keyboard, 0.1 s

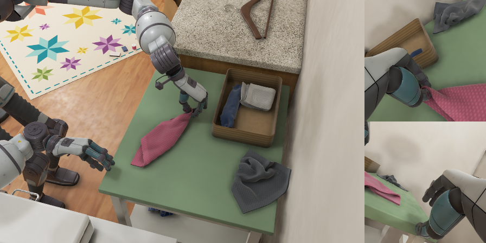R -280 1039 693, 68 68 -28, 61 -74 -29, 54, tips 21 21 153, 30 95 154, 6 95 155. L 29 1027 930, -8 100 1, -98 -8 18, 0, tips 21 -48 152, 30 -69 155, 6 -67 153. Camera 1079, 0 76 65, 100 1 0

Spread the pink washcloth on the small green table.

R> d3 r4 i2 x5 L> a3 r7 s3
